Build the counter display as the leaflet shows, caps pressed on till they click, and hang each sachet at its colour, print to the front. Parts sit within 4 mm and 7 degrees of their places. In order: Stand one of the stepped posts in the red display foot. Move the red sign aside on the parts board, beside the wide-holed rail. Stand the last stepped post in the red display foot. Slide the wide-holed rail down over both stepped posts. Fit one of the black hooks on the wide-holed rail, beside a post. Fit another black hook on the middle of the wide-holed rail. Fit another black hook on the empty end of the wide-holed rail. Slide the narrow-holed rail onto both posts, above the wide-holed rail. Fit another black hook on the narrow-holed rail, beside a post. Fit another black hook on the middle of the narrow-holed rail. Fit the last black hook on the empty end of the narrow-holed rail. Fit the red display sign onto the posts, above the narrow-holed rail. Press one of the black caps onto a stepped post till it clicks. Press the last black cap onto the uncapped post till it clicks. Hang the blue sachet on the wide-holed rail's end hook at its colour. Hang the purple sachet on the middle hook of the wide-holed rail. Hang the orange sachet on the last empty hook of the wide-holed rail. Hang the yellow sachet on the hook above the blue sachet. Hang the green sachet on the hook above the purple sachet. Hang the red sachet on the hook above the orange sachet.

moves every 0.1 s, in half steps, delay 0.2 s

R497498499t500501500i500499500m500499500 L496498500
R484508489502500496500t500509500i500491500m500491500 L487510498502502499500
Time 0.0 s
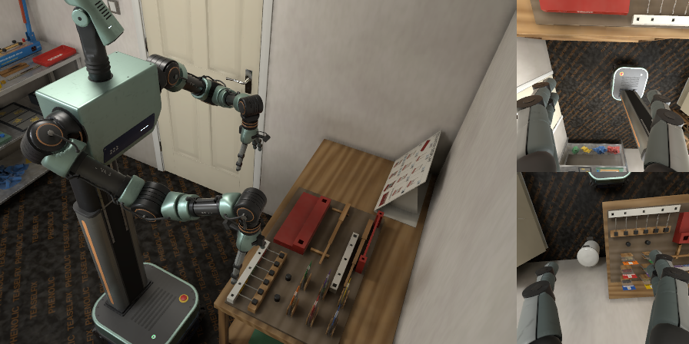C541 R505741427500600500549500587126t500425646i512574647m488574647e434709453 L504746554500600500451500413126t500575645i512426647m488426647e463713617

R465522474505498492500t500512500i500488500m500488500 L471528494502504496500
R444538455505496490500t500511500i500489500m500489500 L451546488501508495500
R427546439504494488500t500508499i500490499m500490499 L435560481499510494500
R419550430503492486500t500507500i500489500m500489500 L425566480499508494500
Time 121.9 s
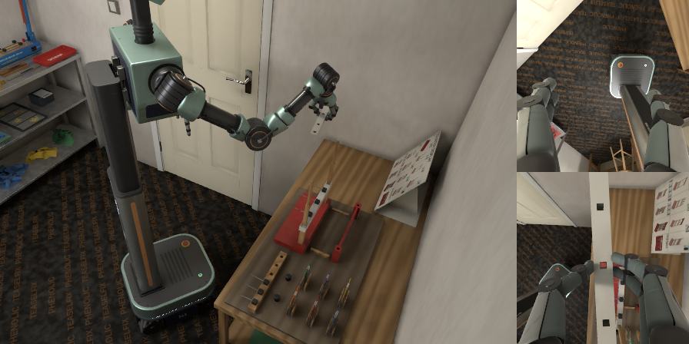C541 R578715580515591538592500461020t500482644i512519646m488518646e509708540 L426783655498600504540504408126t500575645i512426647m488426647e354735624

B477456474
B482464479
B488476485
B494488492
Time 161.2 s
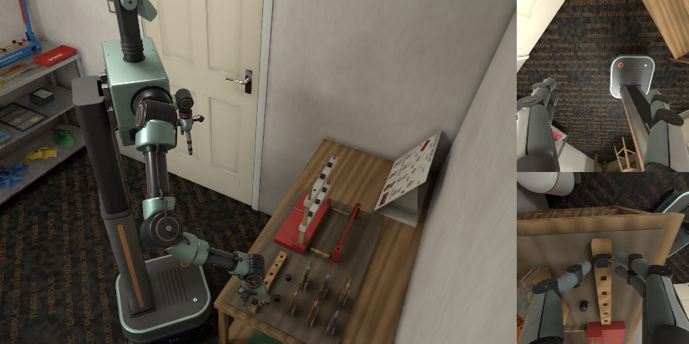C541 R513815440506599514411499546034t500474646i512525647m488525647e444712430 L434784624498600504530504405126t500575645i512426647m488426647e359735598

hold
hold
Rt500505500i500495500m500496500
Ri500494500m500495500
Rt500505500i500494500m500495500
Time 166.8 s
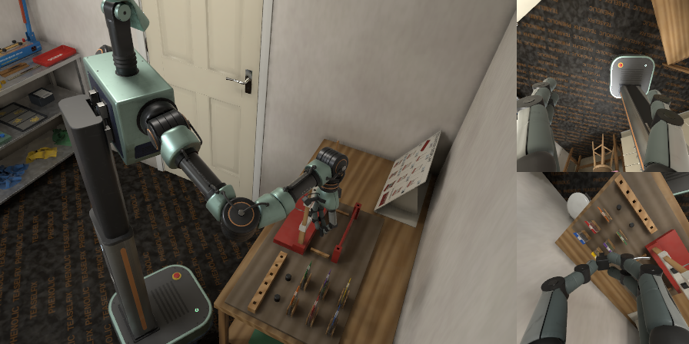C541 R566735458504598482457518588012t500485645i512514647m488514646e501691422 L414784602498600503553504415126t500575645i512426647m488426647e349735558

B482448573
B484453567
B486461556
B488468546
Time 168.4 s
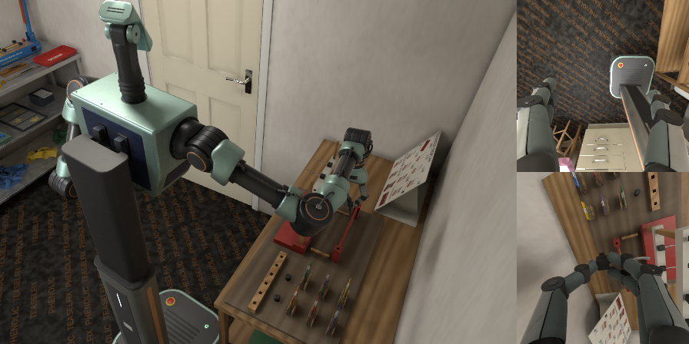C541 R592735486510598485427518566012t500485645i512514647m488514646e544691429 L397783564496600502580504441126t500575645i512426647m488426647e352735499

R474498542512494500500
R461502563517490501500
R452502579523486503500
R445502583524482504500
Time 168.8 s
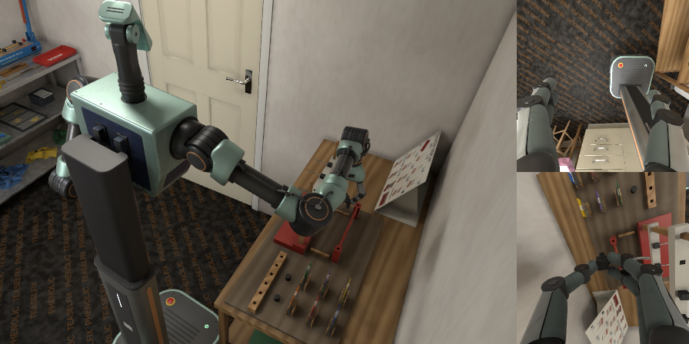C541 R589735490510599488426515566012t500485645i512514647m488514646e544692430 L397784564496600502580504441126t500575645i512426647m488426647e352735499

R440504581523478507500
R433506574519478507500
R433508560515480505500
R442512543511484503500
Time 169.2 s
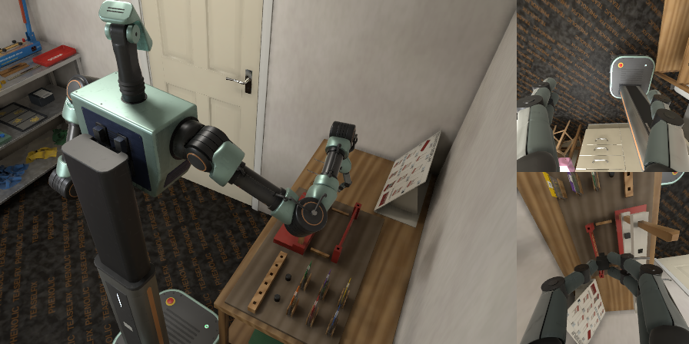C541 R579736507507600505418503557012t500485645i512514647m488514646e542702436 L397784564496600502580504441126t500575645i512426647m488426647e352735499

R456514524507490503500
R476514510503496501500
R491514501
R497510499
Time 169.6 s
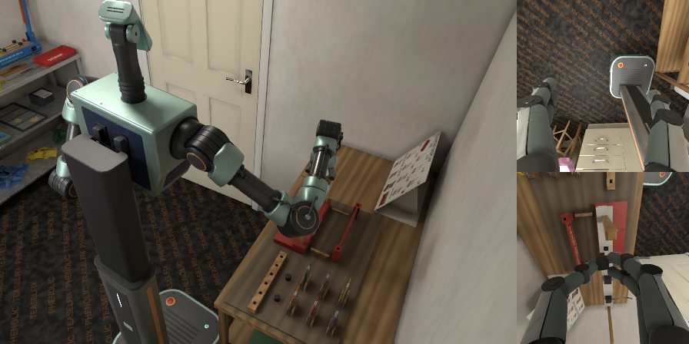C541 R568739517504599514412497548012t500485645i512514647m488514646e538710440 L397784564496600502580504441126t500575645i512426647m488426647e352735499

R499504498
R499500498
hold
hold
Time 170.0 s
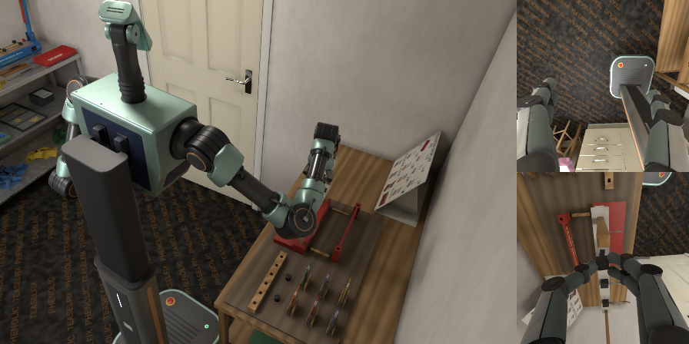C541 R567741518504599514412497547012t500485645i512514647m488514646e537711440 L397784564496600502580504441126t500575645i512426647m488426647e352735499

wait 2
R496504500498508501500
R495510503496516505500
R495510503496514505500
R498508501498506501500
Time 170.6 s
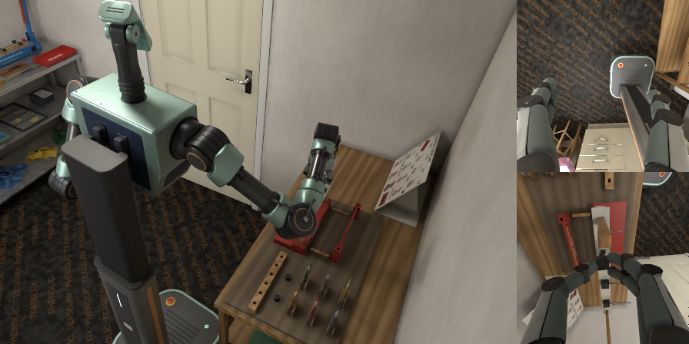C541 R567742517504599513413497549012t500485645i512514647m488514646e537712441 L397784564496600502580504441126t500575645i512426647m488426647e352735499

R497510499
R498512497
R498508497
hold
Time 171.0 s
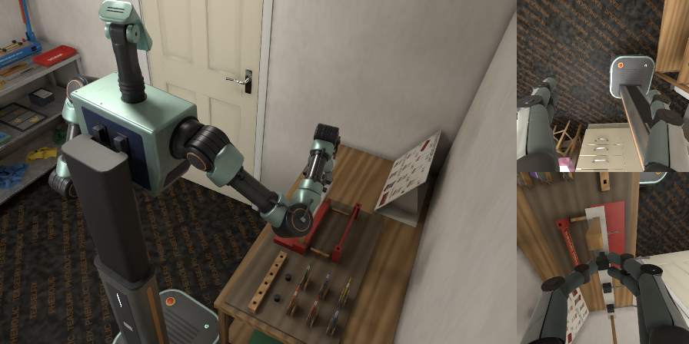C541 R567744518502599512416496554012t500485645i512514647m488514646e535714443 L397784564496600502580504441126t500575645i512426647m488426647e352735499

hold
hold
hold
R497508499
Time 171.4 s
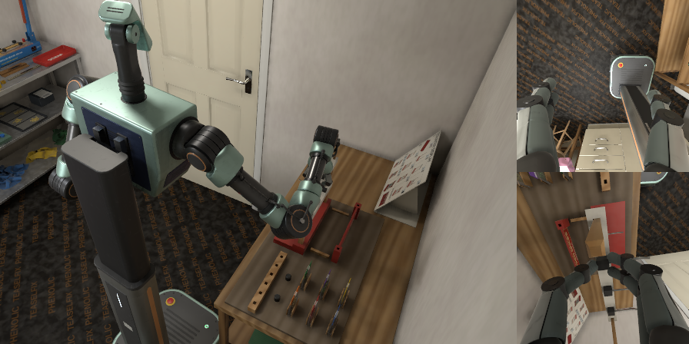C541 R567746518502599512416496554012t500485645i512514647m488514646e535715443 L397784564496600502580504441126t500575645i512426647m488426647e352735499

R496516498
R496516498
R497508499
hold
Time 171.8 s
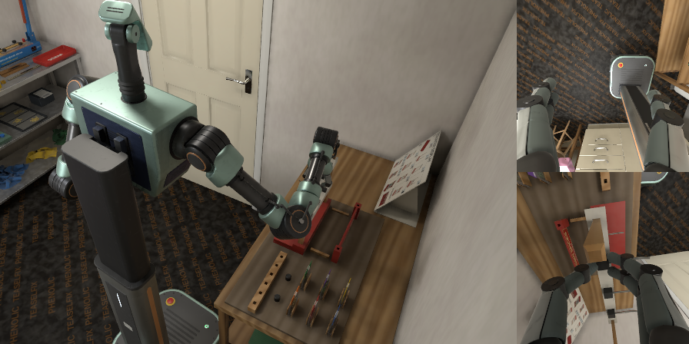C541 R567748518502599512416496554012t500485645i512514647m488514646e534716443 L397784564496600502580504441126t500575645i512426647m488426647e352735499

hold
hold
R496498498t500504499i500496499m500497499
R496500498t500501500i500499500m500499500
Rt500498500i500502500m500502500
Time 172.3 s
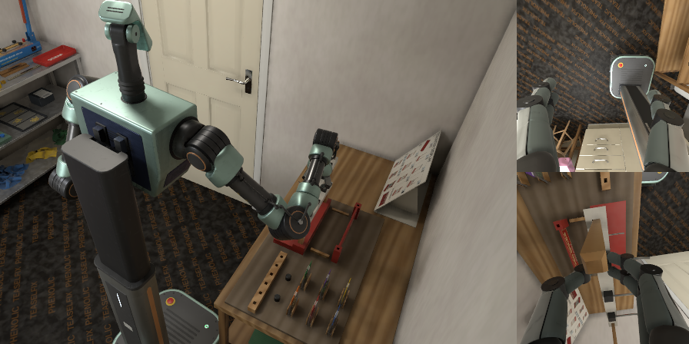C541 R567749518502599512416496554012t500485645i512514647m488514646e533716443 L397784564496600502580504441126t500575645i512426647m488426647e352735499

R497500499t500497500i500503500m500503500
Rt500496500i500504500m500504500
Rt500494500i500508500m500507500
Ri500506500m500505500
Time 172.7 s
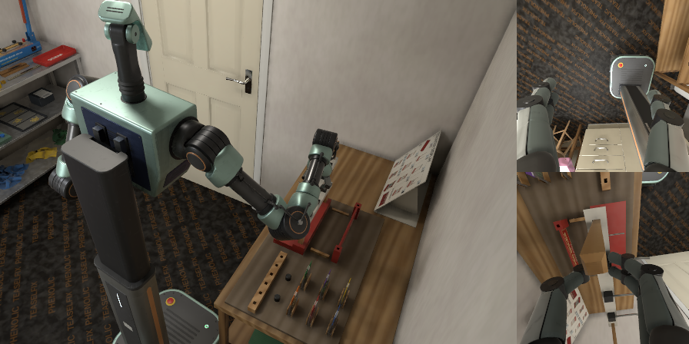C541 R567749518503599512416496554016t500483646i512516647m488516646e533716443 L397784564496600502580504441126t500575645i512426647m488426647e352735499

hold
Ri500501499
R497494499t500501499i500498499
R499476498t500505499i500496499m500498500
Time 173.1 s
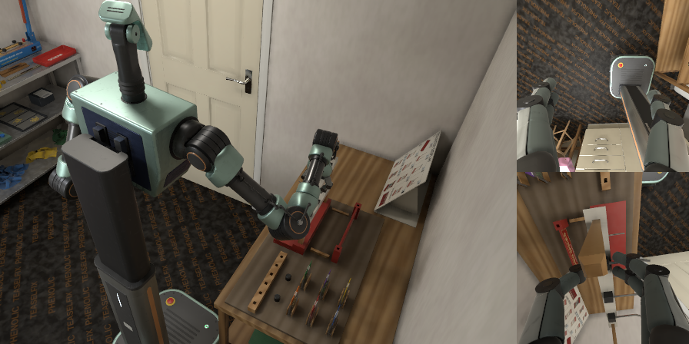C541 R567750518502599512416496554028t500477646i512522647m488521646e533717443 L397784564496600502580504441126t500575645i512426647m488426647e352735499

R501456497t500502500i500498500
R511446495t500503499i500498499m500497499
R526450493502500499500t500499500i500501500m500501500
R553482486503498498500i500500501m500500501
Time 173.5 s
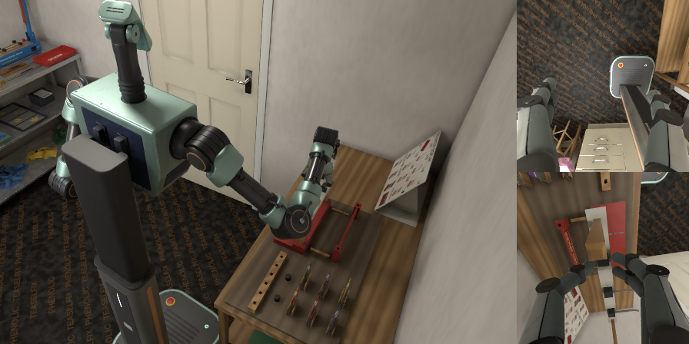C541 R567747518503599511416496554025t500479645i512520646m488521646e535715443 L397784564496600502580504441126t500575645i512426647m488426647e352735499

R575518480507496496500t500499501i500500501m500500501
R580550481511494495500
R573568486514494496500
R565580491515494493500
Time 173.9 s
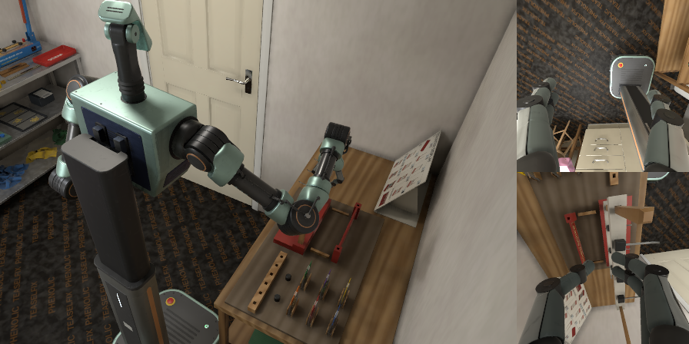C541 R578742516504599514415496553024t500479645i512520647m488521647e539709441 L397784564496600502580504441126t500575645i512426647m488426647e352735499

R555586497514496492500
R548592499515496491500
R543594502516496488500
R539594499513498487500
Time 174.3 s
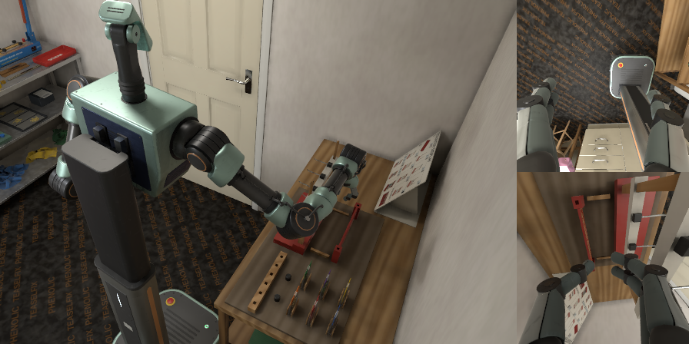C541 R592758514506597524413493549023t500479646i512520647m488520647e537710440 L397784564496600502580504441126t500575645i512426647m488426647e352735499

R534596498512498485500
R531594497509500485500
R524590497506500487500
R513572499504500491500
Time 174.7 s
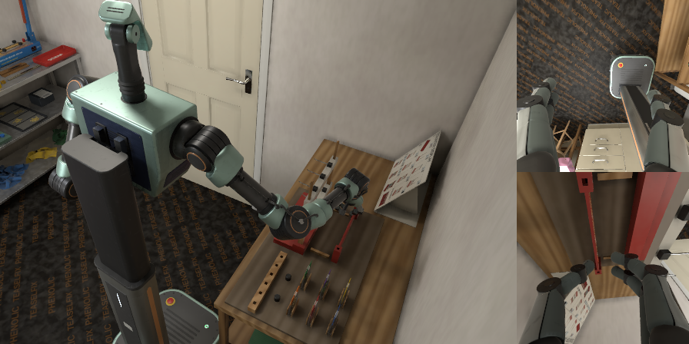C541 R602778514513593533412496547023t500479646i512519647m488520647e533716443 L397784564496600502580504441126t500575645i512426647m488426647e352735499

R504552500
R500530500
R498516501
R497508499
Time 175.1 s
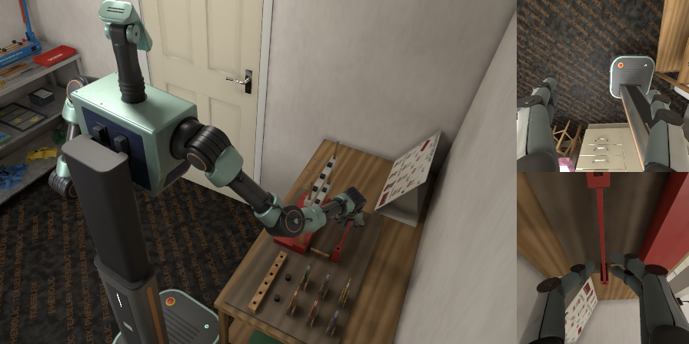C541 R606794514518591536411499546023t500479646i512519647m488520647e530721450 L397784564496600502580504441126t500575645i512426647m488426647e352735499

R497504499
R497500499
hold
hold
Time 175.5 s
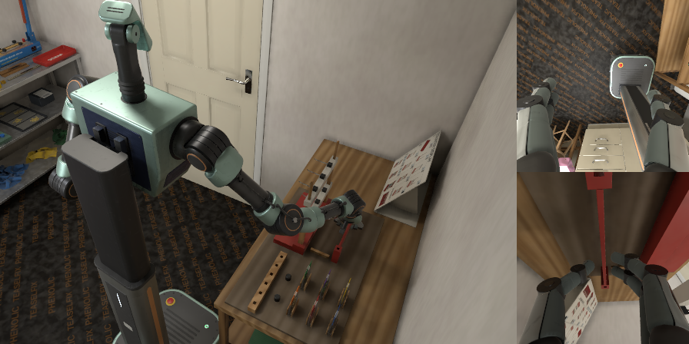C541 R606797514519591536411500546023t500479646i512519647m488520647e530722452 L397784564496600502580504441126t500575645i512426647m488426647e352735499

hold
R495520499
R495544499
R494552501
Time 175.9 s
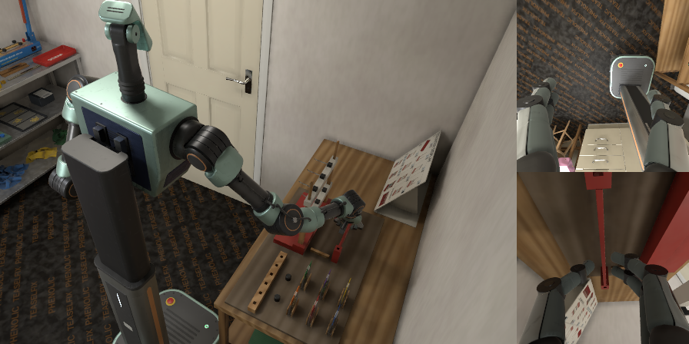C541 R606797514519591536411500547023t500479646i512519647m488520647e530722452 L397784564496600502580504441126t500575645i512426647m488426647e352735499

R497544502501500497500
R497528499
R496516498
hold
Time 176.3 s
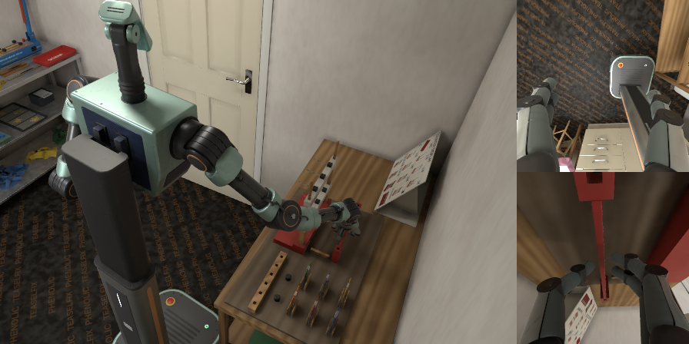C541 R605808514519591536411500546023t500479646i512519647m488520647e529723458 L397784564496600502580504441126t500575645i512426647m488426647e352735499

R497500499
hold
hold
hold
hold
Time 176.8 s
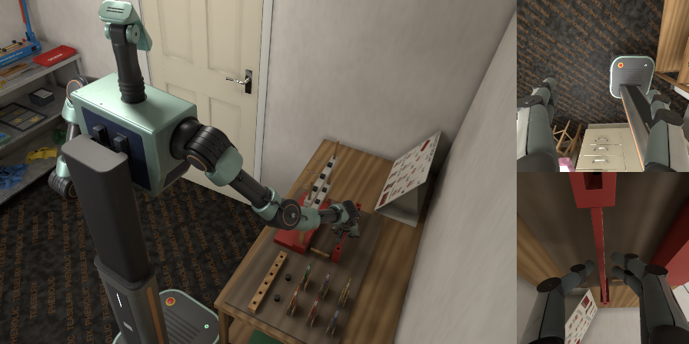C541 R605809514520591536411501547023t500479646i512519647m488520647e529723459 L397784564496600502580504441126t500575645i512426647m488426647e352735499

Rt500505500i500494500m500494500
hold
Rt500505500
Rt500505500i500494500m500494500
Rt500505500i500494500m500494500
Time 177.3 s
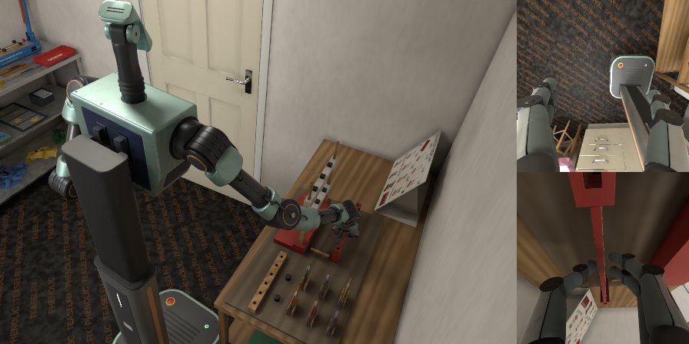C541 R605809514520591536412500547015t500483646i512515647m488515647e529723459 L397784564496600502580504441126t500575645i512426647m488426647e352735499

Rt500505500i500494500m500494500
Rt500506500i500494500m500494500
Rt500501499i500498499m500498499
Rt500512495i500491496m500491496
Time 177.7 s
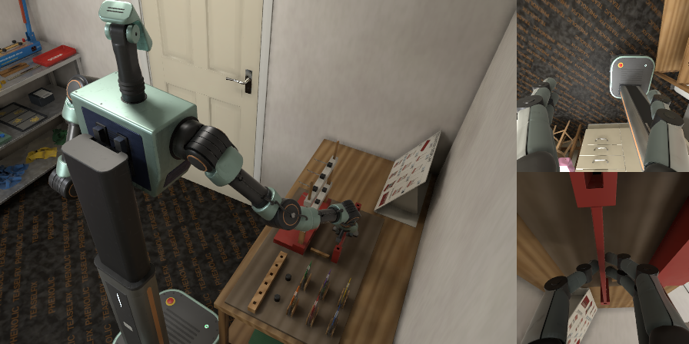C541 R605809514520591536412501547006t500487646i512510647m488510647e529723459 L397784564496600502580504441126t500575645i512426647m488426647e352735499

Rt500522488i500483491m500483491
Rt500529482i500478488m500478488
Ri500478488
R497484499i500478488m500478488
R499462498t500527484
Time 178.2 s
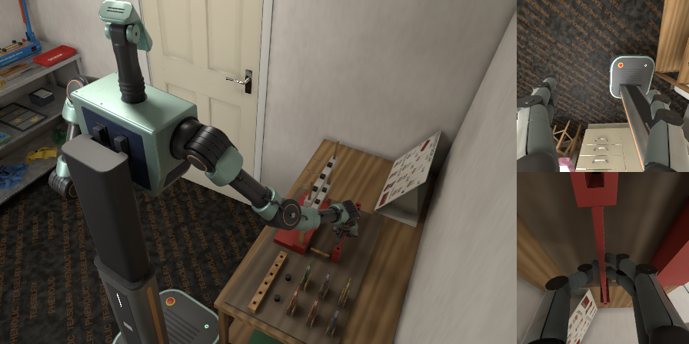C541 R605809514520591536412500547002t500490645i512508646m488508646e529723459 L397784564496600502580504441126t500575645i512426647m488426647e352735499

R499440498i500477488m500477488
R498428497
R494416501
R490400504501500502500
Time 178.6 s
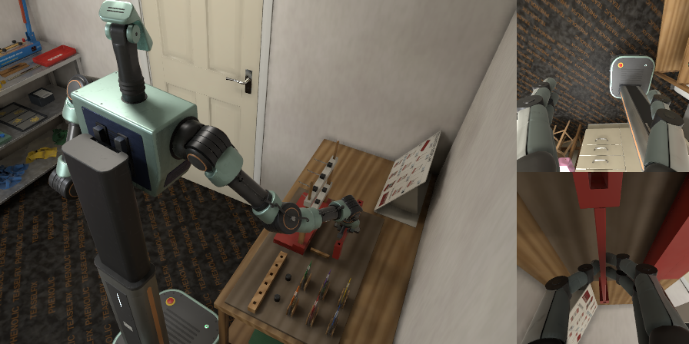C541 R605801514520591536412501547001t500490645i512508646m488509647e529723455 L397784564496600502580504441126t500575645i512426647m488426647e352735499

R484388508499500503500
R478384511
R473384514498498501500
R472382515497498502500
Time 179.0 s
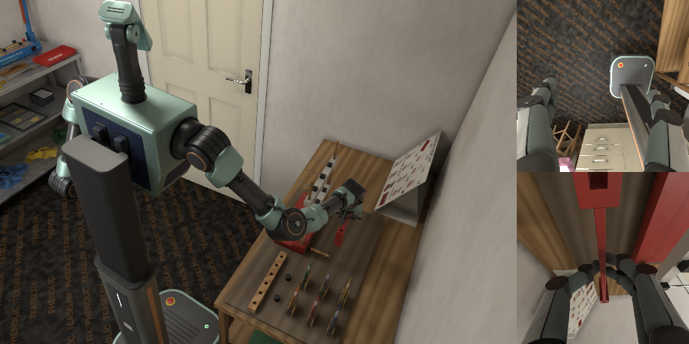C541 R604781515519592536412500547001t500490645i512508646m488509647e531719444 L397784564496600502580504441126t500575645i512426647m488426647e352735499

R469382514
R468384513497500499500
R467386511496500498500
R464386510496500498500
